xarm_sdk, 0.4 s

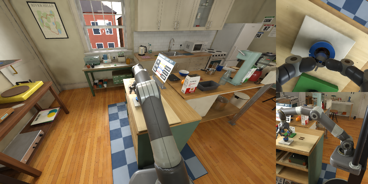R 729 71 102, 0 -1 -100, 84 54 0, 16, tips 0 -23 158, 30 100 174, 0 16 160, -30 100 174. Base. Camera 3 148 683, 80 -8 -59, -10 -99 0
arm.set_servo_cartesian([728.7, 71.0, 102.4, -179.8, 0.7, 122.9])
arm.set_gripper_position(87)
arm.move_thumb(0.0, -22.8, 157.9)
arm.move_index(30.3, 99.8, 173.9)
arm.move_middle(0.0, 16.2, 160.0)
arm.move_ring(-30.3, 99.8, 173.7)
base.move(0.0, 0.0, 0.0)

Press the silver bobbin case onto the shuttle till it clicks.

arm.set_servo_cartesian([728.6, 71.7, 93.1, -178.1, 1.7, 123.6])
arm.set_gripper_position(4)
arm.move_thumb(0.0, -20.8, 157.1)
arm.move_index(30.3, 109.3, 169.0)
arm.move_middle(0.0, 13.0, 158.2)
arm.move_ring(-30.3, 109.2, 168.5)
